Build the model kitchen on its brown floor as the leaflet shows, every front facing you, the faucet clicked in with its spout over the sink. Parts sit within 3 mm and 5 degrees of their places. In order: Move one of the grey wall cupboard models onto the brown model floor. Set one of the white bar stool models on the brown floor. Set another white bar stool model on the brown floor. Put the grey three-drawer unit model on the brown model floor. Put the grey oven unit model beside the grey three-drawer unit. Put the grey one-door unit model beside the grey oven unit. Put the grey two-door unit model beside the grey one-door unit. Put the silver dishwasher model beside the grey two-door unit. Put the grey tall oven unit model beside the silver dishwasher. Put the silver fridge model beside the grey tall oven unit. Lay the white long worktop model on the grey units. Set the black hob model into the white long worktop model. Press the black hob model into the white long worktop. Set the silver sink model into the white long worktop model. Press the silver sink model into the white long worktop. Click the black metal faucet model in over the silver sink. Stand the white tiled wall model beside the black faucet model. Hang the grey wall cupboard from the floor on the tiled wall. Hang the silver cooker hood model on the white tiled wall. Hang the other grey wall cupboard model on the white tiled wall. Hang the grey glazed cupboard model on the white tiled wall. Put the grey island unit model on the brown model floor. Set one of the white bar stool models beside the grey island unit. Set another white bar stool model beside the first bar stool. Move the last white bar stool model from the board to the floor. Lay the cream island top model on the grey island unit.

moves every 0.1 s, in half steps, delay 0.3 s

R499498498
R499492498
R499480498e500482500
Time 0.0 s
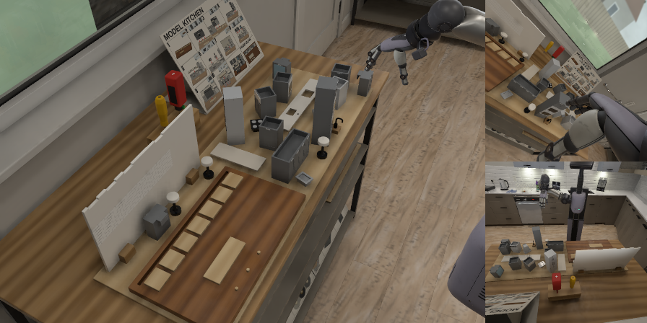C543 R581661493500600500427500569081t513490603i518589604m503590605r489590602e667643459

R497460497e500464500
R499444496e500448500
R499438496e499444498
R500442497e500448500
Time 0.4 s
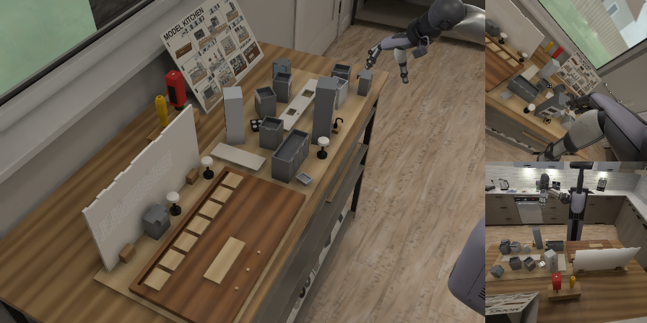C543 R581659494500600500427500569081t513490603i518589604m503590605r489590602e666642459

R499454498e501452502
R499470498e504466502
hold
R499496498
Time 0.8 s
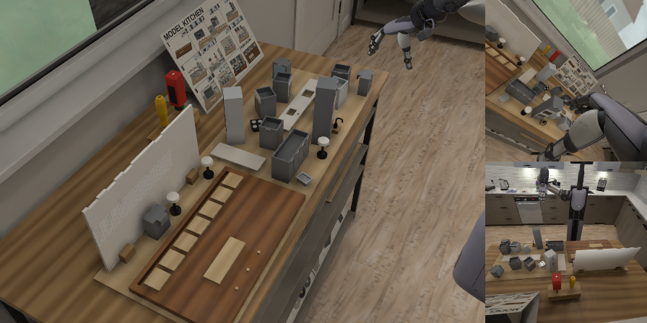C543 R581649493500600500427500569081t513490603i518589604m503590605r489590602e666633459

hold
hold
hold
B501499501
B505494504
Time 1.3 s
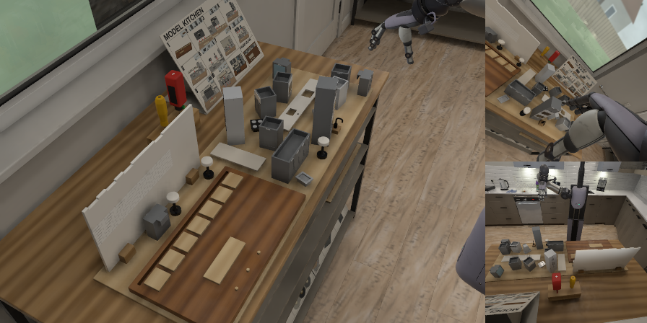C543 R581647494500600500427500569081t513490603i518589604m503590605r489590602e667628459

B512486508
B520477514
B528469519
B535462524
B540457527
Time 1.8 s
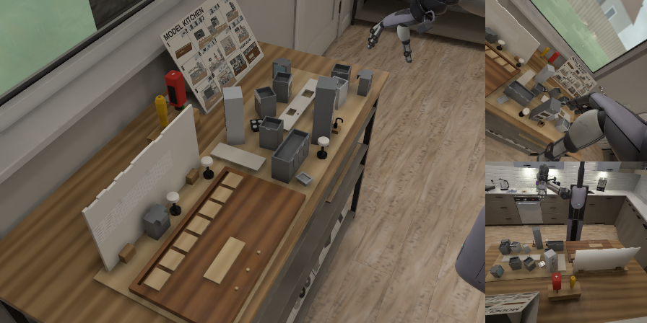C543 R580646495500600500427500568081t513490603i518589604m503590605r489590602e666629463

B544453530
B546450532
B547449533
B546450532
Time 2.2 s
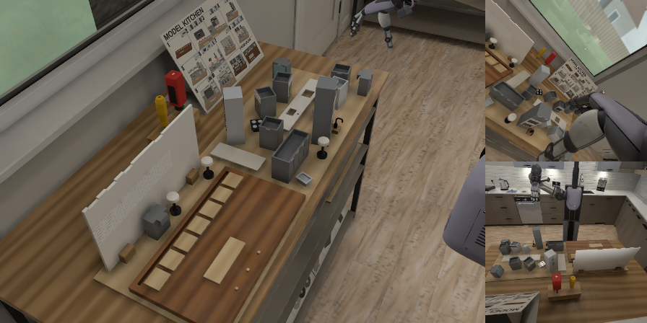C543 R572647513500600500422500563081t513490603i518589604m503590605r489590602e659629485

B543453530
B539457527
B534462524
B528469520
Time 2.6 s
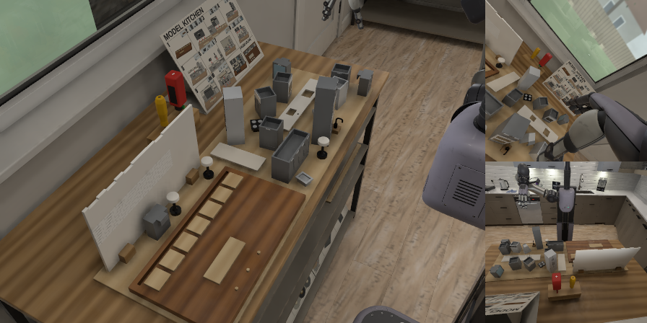C543 R557647537500600500417500555081t513490603i518589604m503590605r489590602e647628517

B521477515
B513486509
hold
hold
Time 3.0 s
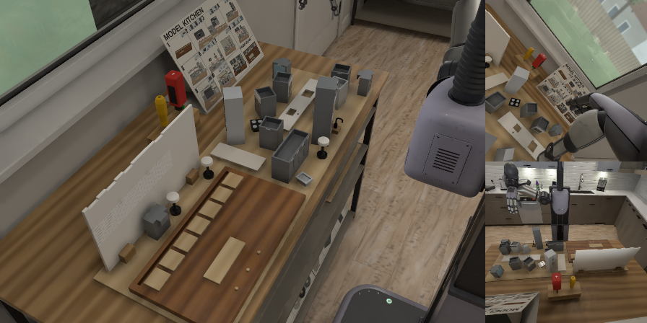C543 R545647554500600500413500549081t513490603i518589604m503590605r489590602e636628540

hold
hold
hold
hold
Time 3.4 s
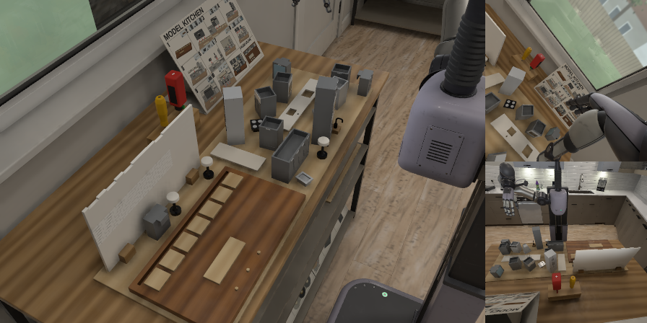C543 R542647557500600500412500548081t513490603i518589604m503590605r489590602e634628545

hold
hold
hold
hold
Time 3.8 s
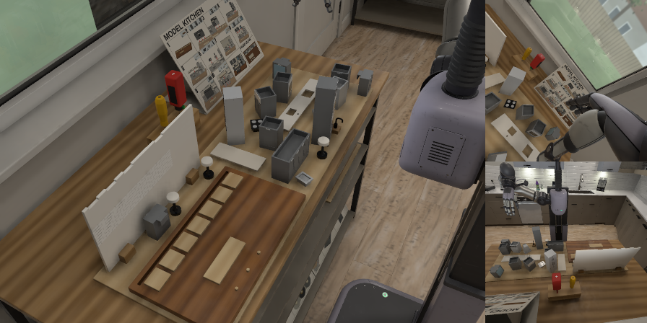C543 R542647557500600500412500548081t513490603i518589604m503590605r489590602e634628545

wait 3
R499498496
hold
R499498496
hold
hold
R499500493
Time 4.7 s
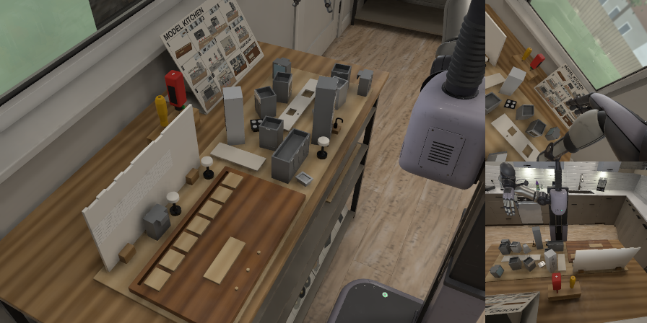C543 R542647557500600500412500548081t513490603i518589604m503590605r489590602e634628545

R499504472499498498500
R502510438496496498500e500512506
R508518399495496497500e498520510
R522524371495496497500e497532515
R537528364e502534514
R547528373500500500500e503536513
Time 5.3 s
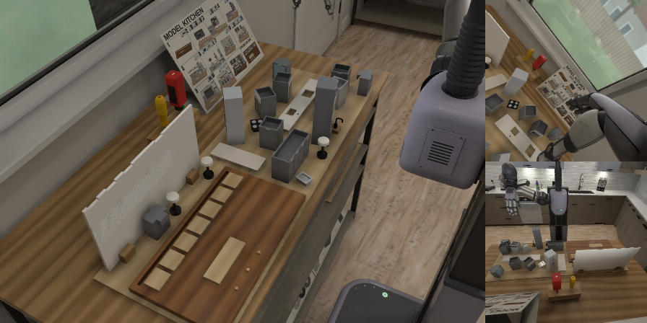C543 R542647553500600499412501547081t513490603i518589604m503590605r489590602e634628545

R551526396504504502500e506532510
R544522426505506503500e505522506
R531514456e503514503
hold
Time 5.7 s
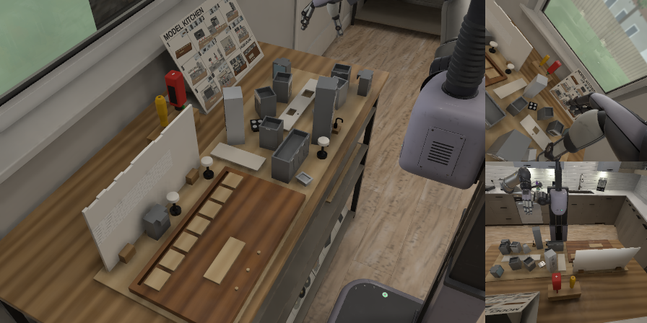C543 R547652530502600497411503546081t513490603i518589604m503590605r489590602e634634547

R504502492500500500500
hold
hold
R499498498
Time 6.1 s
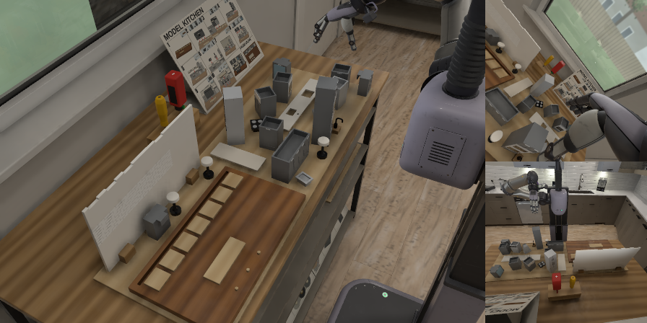C543 R554655521500600500412500548081t513490603i518589604m503590605r489590602e634637548

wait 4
R489502478
R475506453
R455510420
R441514393
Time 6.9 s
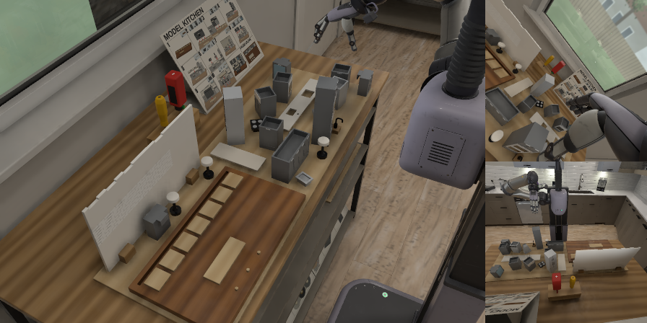C543 R554655521500600500412500548081t513490603i518589604m503590605r489590602e634637548

R429516374e387412462
R426520363e372414446
R423520360e367422430
R425520359e368432413
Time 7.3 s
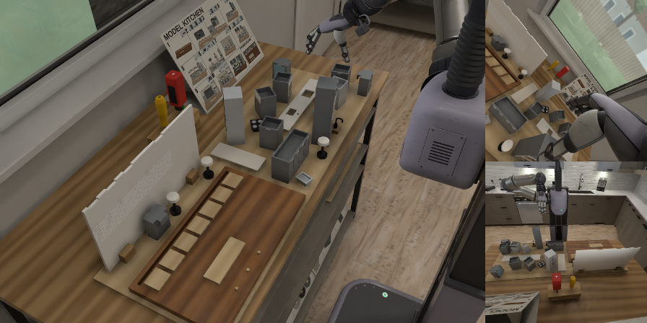C543 R546657507500600500412500548081t513490603i518589604m503590605r489590602e625628546

R424518358e372444402
R425518359e377458392
R427518362e390474389
R434518373e405486392
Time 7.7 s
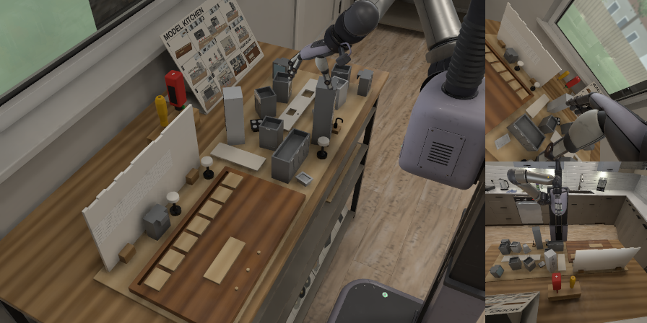C543 R533661483500600501412500548081t513490603i518589604m503590605r489590602e602613535

R446514396e428496409
R459510424e450500432
R477504457
hold
